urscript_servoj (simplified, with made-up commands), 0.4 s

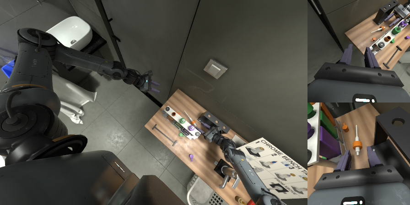R joints 53 32 -117 53 6 39 -122, 504 -152 948, 14 81 -57, 97 -22 -7, 49. L joints 68 69 -113 109 -5 -2 -115, 468 239 1114, 47 -57 -67, -77 -64 0, 38. Torso joints 710. Base. Camera 200 34 1815, 24 21 -95, 66 -76 0
right: servoj([0.9258, 0.5503, -2.0347, 0.9181, 0.1051, 0.6826, -2.1290])
right: rq_move(122)
left: servoj([1.1945, 1.2066, -1.9747, 1.8983, -0.0823, -0.0345, -2.0151])
left: rq_move(151)
set_torso([0.710])
set_base([0.000, 0.000, 0.0000])

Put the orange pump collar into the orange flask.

right: servoj([0.8620, 0.4347, -2.0027, 0.7805, 0.1124, 0.6928, -2.1146])
set_base([0.000, 0.000, 0.0003])
